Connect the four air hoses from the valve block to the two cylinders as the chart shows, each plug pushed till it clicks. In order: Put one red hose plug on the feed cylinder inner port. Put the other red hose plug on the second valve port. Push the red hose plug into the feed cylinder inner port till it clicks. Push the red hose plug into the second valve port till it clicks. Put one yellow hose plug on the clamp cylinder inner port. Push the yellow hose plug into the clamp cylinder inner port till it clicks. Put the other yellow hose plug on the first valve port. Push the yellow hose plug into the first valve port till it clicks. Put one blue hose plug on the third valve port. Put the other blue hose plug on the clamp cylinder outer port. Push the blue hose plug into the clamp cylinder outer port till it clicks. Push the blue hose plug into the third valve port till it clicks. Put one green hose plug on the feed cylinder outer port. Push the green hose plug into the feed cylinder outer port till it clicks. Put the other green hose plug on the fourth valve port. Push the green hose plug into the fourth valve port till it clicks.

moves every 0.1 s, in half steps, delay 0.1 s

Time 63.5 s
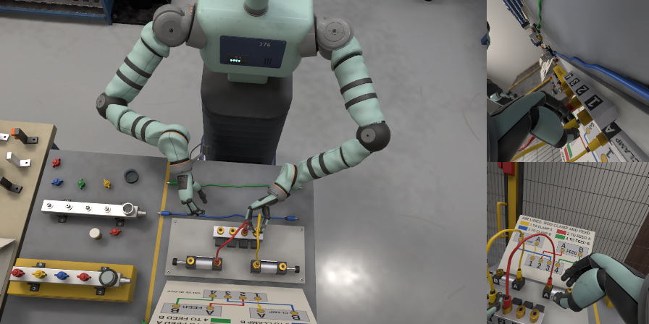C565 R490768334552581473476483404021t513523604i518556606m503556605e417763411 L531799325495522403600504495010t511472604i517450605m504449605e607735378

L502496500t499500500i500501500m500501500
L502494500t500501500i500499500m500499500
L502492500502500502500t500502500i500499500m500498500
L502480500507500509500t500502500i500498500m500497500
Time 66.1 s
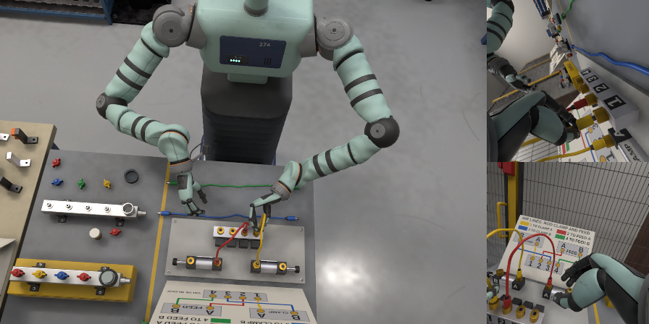C565 R490768334552581473476483404021t513523604i518556606m503556605e417763411 L531793326490535407598520497002t511471605i517456606m503458605e611731378

L504520500
L504518500502500498500
hold
hold
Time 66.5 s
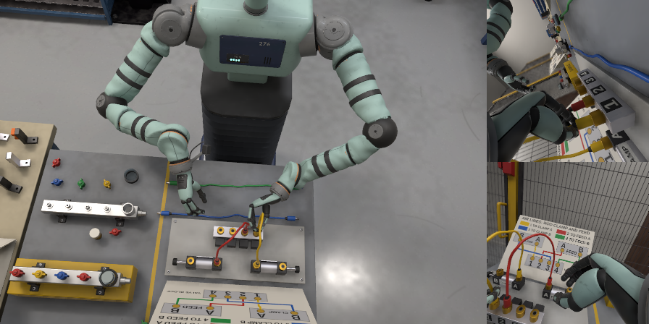C565 R489768334552581473476483404021t513523604i518556606m503556605e417763411 L531794326490535407598520497001t510470605i518455606m504458605e611732378

hold
hold
L506504500t504484494i498512495m500504498
L506500500t503493497i499503498m499497499
L506498500t503504499i500493499m499489500
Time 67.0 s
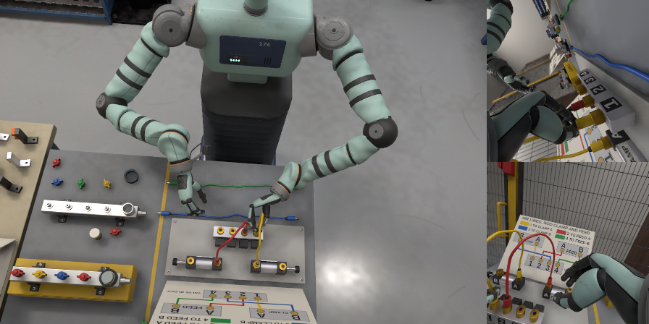C565 R489768334552581473476483404021t513523604i518556606m503556605e417763411 L531794325490536407598520497002t510470604i518454606m504456605e611731378

L504494502t502508500i500487500m499487500
L503492508t502509501i500489499m500488500
L503488514m500494500
L502484526t500503500i500499499e506490500
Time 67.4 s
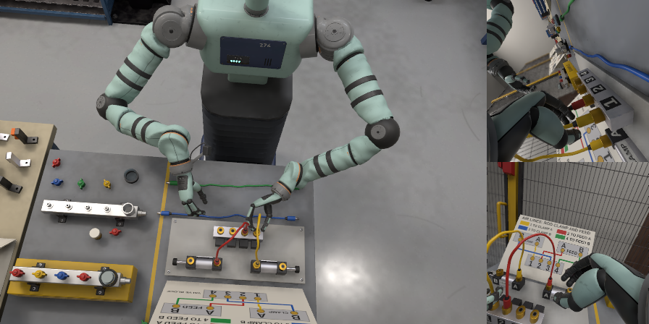C565 R490768334552581473476483404021t513523604i518556606m503556605e417763411 L532793327490536407598519497022t512477605i518443605m503443605e612730379

L503480536i500501500e510488503
L505478544t500499500m500501500e516488505
L505476544
L504484528
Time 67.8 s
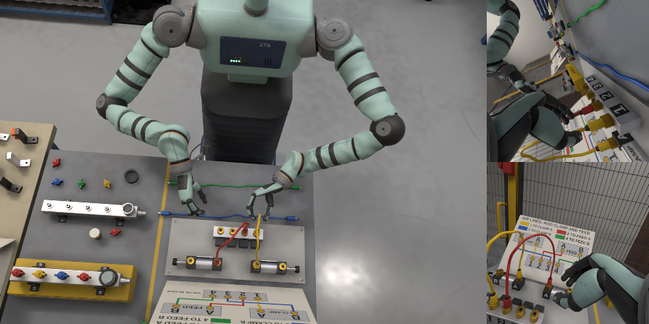C565 R490768334552581473476483404021t513523604i518556606m503556605e417763411 L533789335490536407598519497021t513478604i518444605m503444605e615728380

hold
hold
L500498502
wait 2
R496502504502498504500t500499500i500501500m500501500 L504500504500490504500t500504500i500497500m500496500
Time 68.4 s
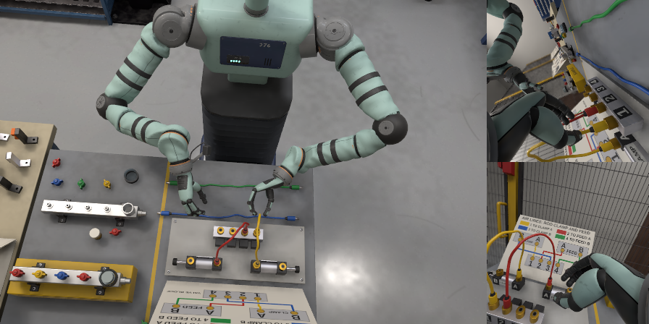C565 R490768334552581473476483404021t513523604i518556606m503556605e417763411 L533789336490536407598519497020t513477605i518444605m503444605e616727380

R490506505502498506500 L506500504500480506500
R487508507502496506500 L506500504497472508500i500497500
R487508507503496508500 L508502505497466510500e489552507
R485510507503496510500 L510504505499464510500e489554509
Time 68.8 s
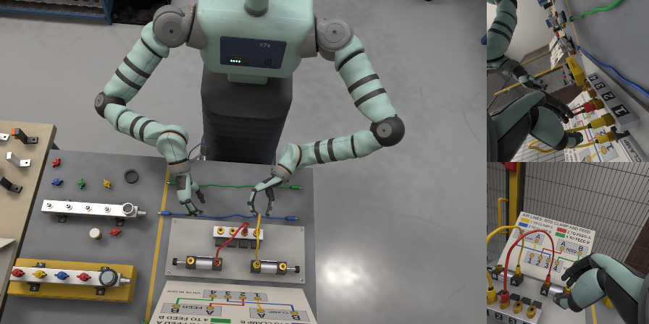C565 R487770334549583475479484404023t513522604i518557606m503557605e415761412 L534789337504535406596524513027t512481605i518441605m503440605e615736381

R481512507501496510500 L510504505499466512500e487556511
R481514507503494510500 L510502503497466512500
R481514507503494512500 L510502503497464510500
R479514507503494512500 L510502505497464510500
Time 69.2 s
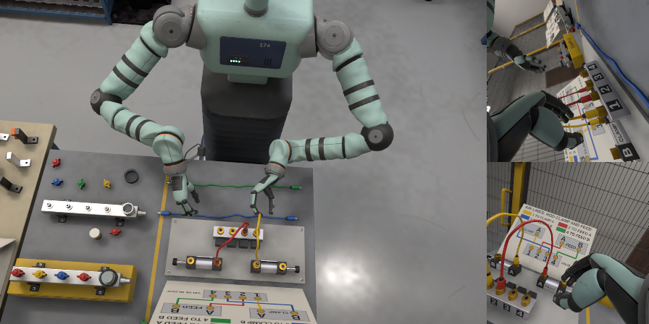C565 R483774335543588479484484403023t513522604i518557606m503557605e412759414 L537790337526536410587532538028t512481605i518440605m503440605e612749385

R481514509503494512500 L510502505497466510500
R481514509503494512500 L510502503497466510500e472554522
R481516509503494512500 L510502503499464512500e468552522
R481516507503494512500 L510502503499464512500
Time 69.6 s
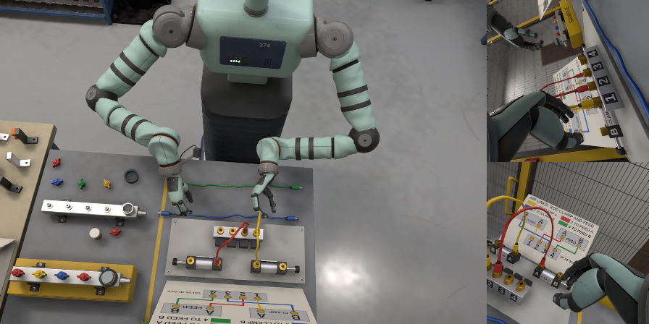C565 R478778337536592482490485402023t513522604i518557606m503557605e409757415 L540792338546538420571539559028t512481605i518440605m503440605e607761390

R479516507503496512500 L508502503497466510500
R481514507503496512500 L510502503497466510500
R481514509503494512500 L512502503497466510500
R481516509503494512500 L510500501497466510500
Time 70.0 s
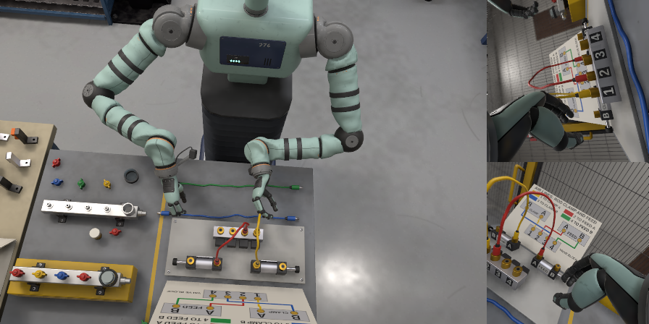C565 R474782338527595486495487401023t513522604i518557606m503557605e407755417 L543793338562542434549545575028t512481605i518440605m503440605e599773396

R481516509503494512500 L510500501499466510500
R481514507503494512500 L512502501499466510500
R481514507503494512500 L512502501497466510500e452522521
R483514507503494512500 L512500501497466510500e451518519
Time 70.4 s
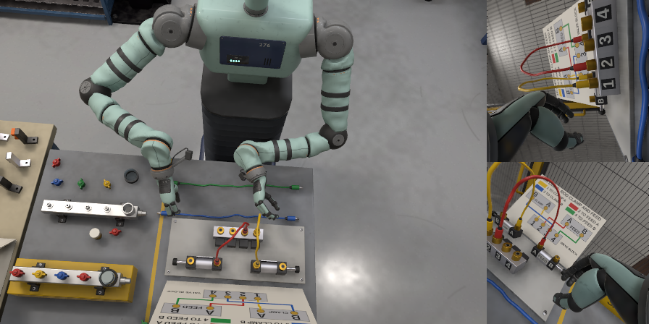C565 R469786339519598489501489401023t513522604i518557606m503557605e405754418 L546794339574547452524548585028t512481605i518440605m503440605e589780402

R483516509503494512500 L512500501497466512500e449516518
R481516509503496512500 L512502501497466512500
R481514507503496512500 L512502501499466510500
R483516507503494512500 L514500501499466510500
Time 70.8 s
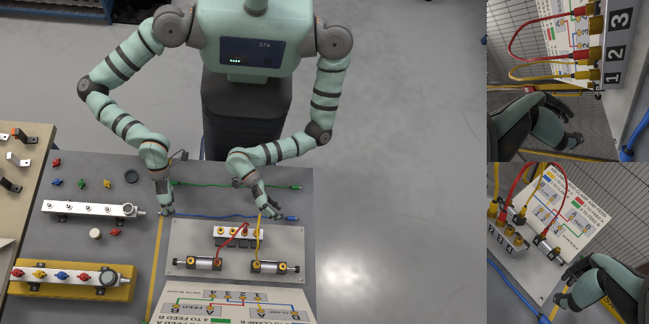C565 R464790341510599492505491401023t513522604i518557606m503557605e404753419 L548795339580553473496550587028t512481605i518440605m503440605e577783406

R483516507503494512500 L514500501499466510500
R483518507503494512500 L514500501499466510500
R483522507503494512500 L516500499497466510500e458486493
R485522507501496510500 L516502499497466512500e465482485
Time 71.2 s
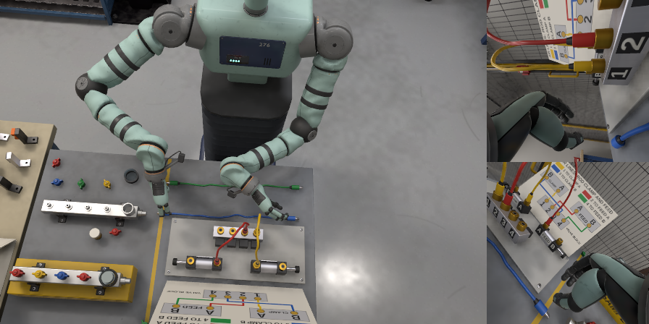C565 R459795342502600495511494401023t513522604i518557606m503557605e403752420 L551796340580560494470549582028t512481605i518440605m503440605e567782408

R489522507501496508500 L516502499499466512500e463480487
R492522505502498506500 L516504501499466510500e463478487
R496520504502498504500 L518506503497466510500e467478486
R498518502 L520510503497468510500e473480488
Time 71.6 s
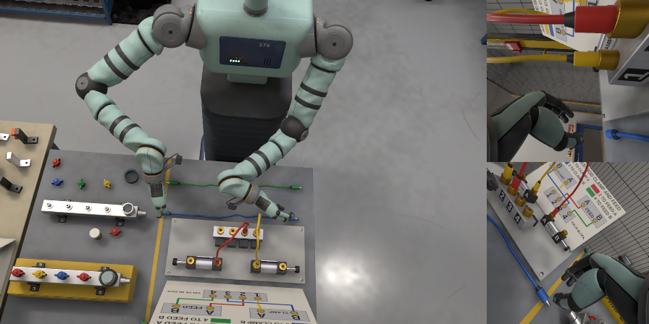C565 R456801343496600496514496401023t513522604i518557606m503557605e403754421 L554798340574566514445546570028t512481605i518440605m503440605e559778405

R500516502 L522516504499472510500
R502514502 L522526506500480506500
R502510502 L521530510500490504500
R502504502 L516518507500496502500
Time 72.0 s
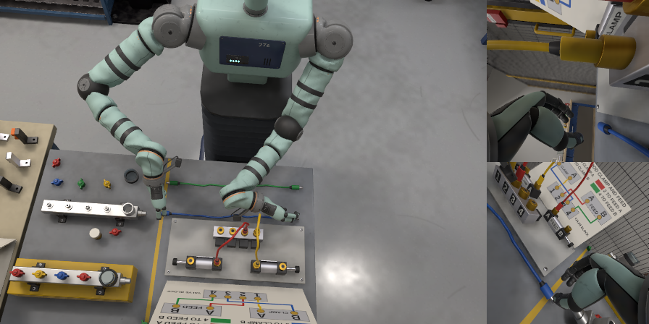C565 R456805343496600496514497401023t513522604i518557606m503557605e404756422 L558803341566570527431543558028t512481605i518440605m503440605e556776404

hold
L502498502
hold
L502498502500502502500t500498500i500502500m500502500
R502498502500502502500 L504498502499508508500t500495499m500501500
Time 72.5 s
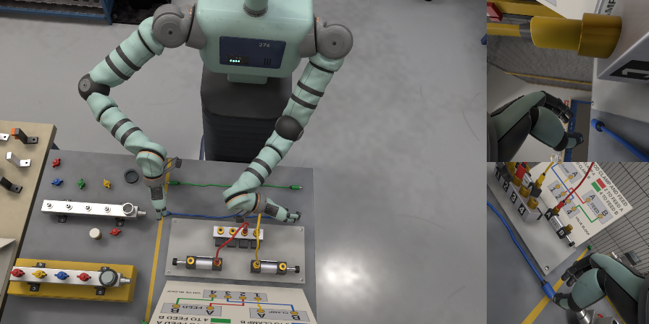C565 R456806343496600496514497401023t513522604i518557606m503557605e404756422 L559805342566570528430543557028t512481605i518440605m503440605e557776405

R502498502500504502500 L504496502499516512500t501490498i500506499m500502500e542518503
R504498502500504500500 L506496502501524516500t500498500i500501500m501500500
R504498502500504500500 L506500504503528520500t501494499i500504499m500502500
R502498500498504500500 L506500504503528520500t500504501i500498500
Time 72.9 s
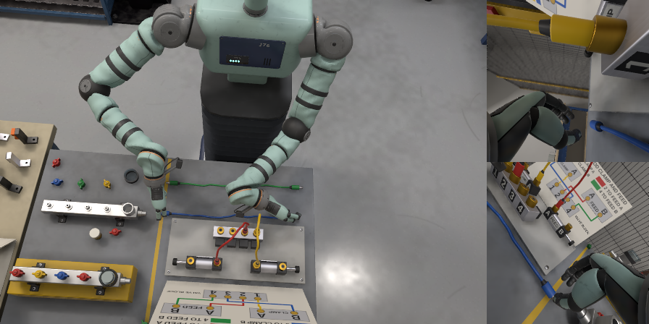C565 R456806343495600496512497401023t513522604i518557606m503557605e405757422 L560805341561577519435536567019t513475604i518444605m504442605e568782406

R502498500498504500500 L506498504501530520500
R502498502500506500500 L506498502500530522500
R502498502500506500500 L506500502502528522500
R504500500500504500500 L506500502503528520500
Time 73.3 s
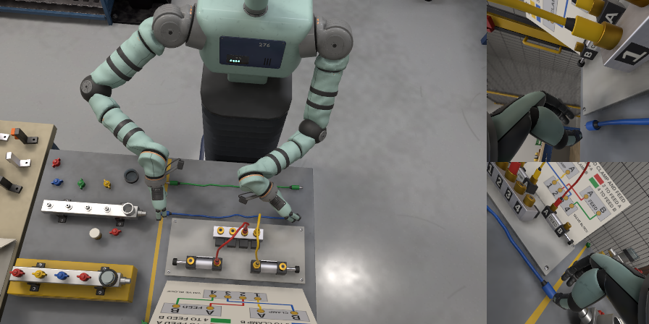C565 R456806343495600496508497400023t513522604i518557606m503557605e405758422 L560806341551586506447525581022t513478604i518443605m503443605e583784407

R504500500500504502500 L506500502503528520500
R502498502500506502500 L506500502500528522500
R502498502 L508498503500528522500
R502498502500504500500 L508498503502530522500
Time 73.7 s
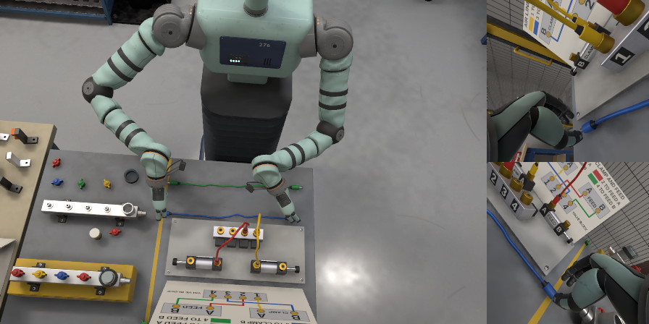C565 R456807343495600496504497400023t513522604i518557606m503557605e406759422 L560807341537593497463518591022t513478604i518443605m503443605e598782407

R502498502500504500500 L506500500502530522500
R502500502498504500500 L508498501500528522500
R502500502498504500500 L508498501500528522500
R502498502500504500500 L506500500503528520500
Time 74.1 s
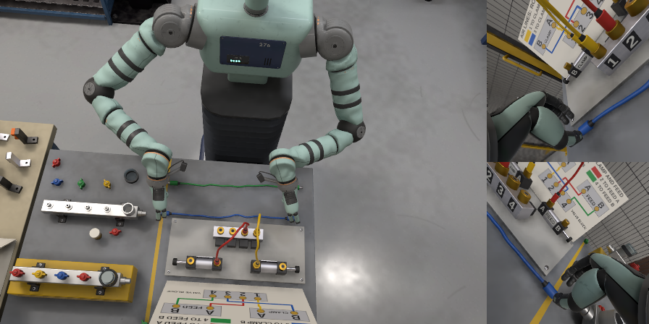C565 R456808343495600496501496400023t513522604i518557606m503557605e407760422 L561807342520598491483512598022t513478604i518443605m503443605e614775407

L506498498503524518500
R502498500500502500500 L506498498501520516500
L504498500499514514500
R500498502500502500500 L502498500499508508500
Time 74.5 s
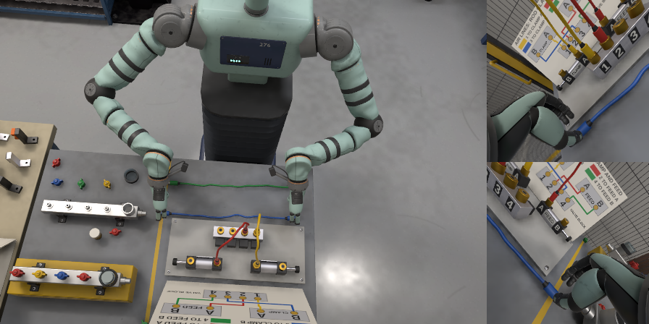C565 R457808343495600496499496400023t513522604i518557606m503557605e407760421 L561808341506599490499510599022t513478604i518443605m503443605e623770409

hold
hold
R502508502 L500508502
R504520502500498500500 L500520502
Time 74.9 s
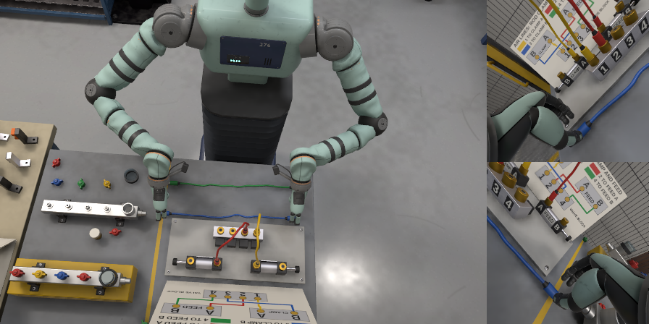C565 R457808343495600496498496400023t513522604i518557606m503557605e408761422 L561808341504599490501510599022t513478604i518443605m503443605e623770409

R504526500 L498524502500502500500
R502524500500498500500 L498524502
R502518502 L498518502500502500500e498500498
R502512502 L498512502e500498496
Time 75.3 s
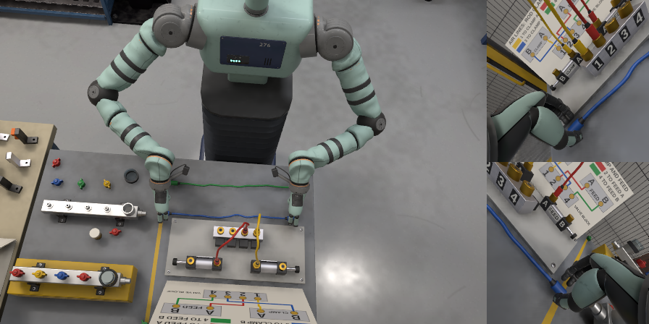C565 R457814342495600497500497400023t513522604i518557606m503557605e409763422 L561814341504599490502510599022t513478604i518443605m503443605e623771410

hold
R500500500 L502502502
hold
hold
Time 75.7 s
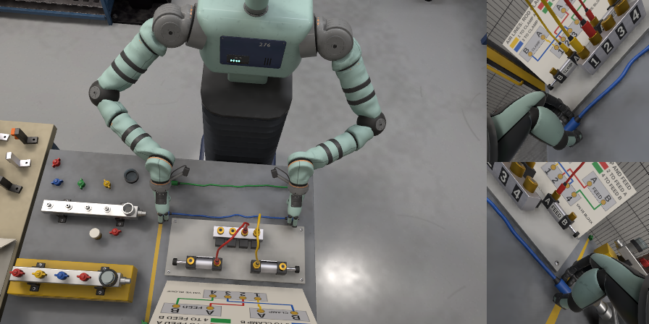C565 R457815342495600497500497400023t513521604i518557606m503557605e410764422 L561815341504599490502510599022t513477604i518443605m503443605e623771410

Rt500503500i500496500m500497500 L502500500t500498500i500501500m500502500
Rt500505500i500494500m500495500 L502498500t500496500i500504500m500504500
R502498502i500494500 Lm500504500
Rt500505500i500493500m500495500 L500498502t500496500i500504500m500505500
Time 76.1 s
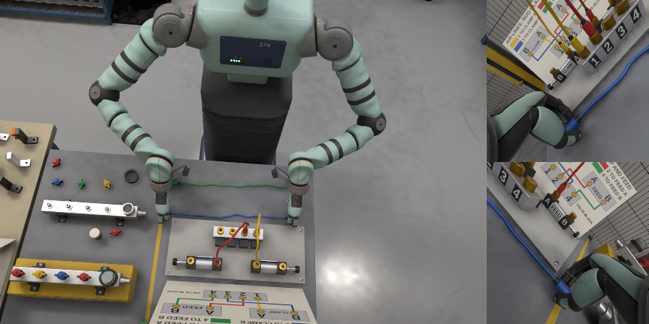C565 R457815342495600497500497400016t513524604i518553606m503553605e410764422 L561815341504599490502510599017t513475604i518445605m503446605e623771410

Rt500504500i500493500m500495500 Lt500497500i500504500m500505500
Rt500501500i500498499m500495500 Lt500496500i500504500m500505500
Rt500502500i500496499m500499500 Lt500501500i500504500m500499500
Rt501510497i499492497m500498498 Lt500495499i500502499m500502499
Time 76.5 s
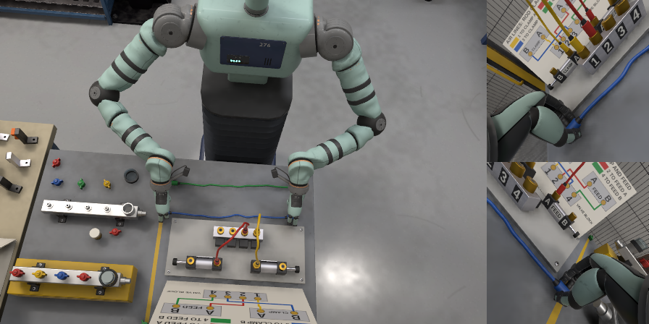C565 R458815342495600497500497400013t512524605i518550606m503550606e410764422 L561815341504599490502510599013t513474605i518448605m503449606e623771410

R500498502t502518494i499487495m500496497 Lt501487496i499506498m500504498
Rt503524491i499484494m501493497 Lt502479493i499511496m501507497
Rt503522491 Lt502479492i499512496m501508497
Li500513495m501509497
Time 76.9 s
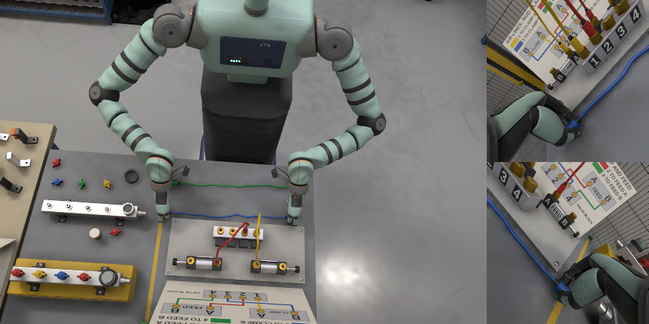C565 R457815342495600497500497400010t512526604i520548606m504550605e410764422 L561815341504599490502510599010t513472604i517449605m504449605e623771410

Rm500493497 Lt502480492
Ri496485493m500492496 Lm500509496
R502484502498500496500 L498484502500500504500
R506464500499500488500 L496464502499498512500
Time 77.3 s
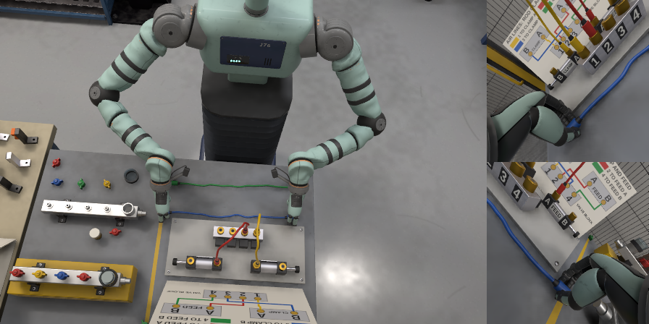C565 R458814342496600496500496400010t512526604i519548606m504550605e409763422 L561814341503599490502510599010t513472604i518449605m504449606e623771410

R512450503499500480500e482474501 L494450500498498522500
R520442503500500472500 L494444500496496528500
R526446506498500468500 L494448498496496532500
R531456508498500466500 L496458494498496534500
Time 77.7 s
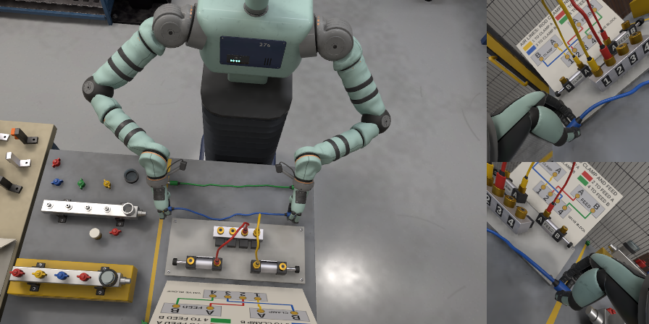C565 R462803343515599496499496400010t512526604i519548606m504550605e405758423 L559803340483598487497512599010t513472604i518449605m504449605e627769412

R535466509501500464500 L501468492497496536500
R537474509501500464500 L501476492497496536500
R539482509498500466500 L503480490497496536500
R543486509498500466500t505522492m500493497 L503484488495496536500
